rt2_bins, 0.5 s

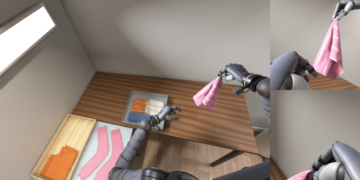R 609 -47 408, 42 28 -86, 79 36 50, 0, tips 15 42 125, 17 52 126, 6 45 63, -10 43 56, -22 41 51. L 471 132 194, 18 -87 -46, -82 12 -55, 17, tips 15 -24 124, 15 -69 125, 7 -43 74, -10 -40 66, -22 -39 59. Base. Camera 54 213 972, 58 24 -78, 21 -97 -14

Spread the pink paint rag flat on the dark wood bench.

0 130 134 130 128 128 146 255 128 128 128 128 128 128 128 128 128 128 128 128 128 128 128 130 127 129 77 178 127 210 128 128 128 128 128 128 128 128 128 128 128 128 128 128 128 128 128 128
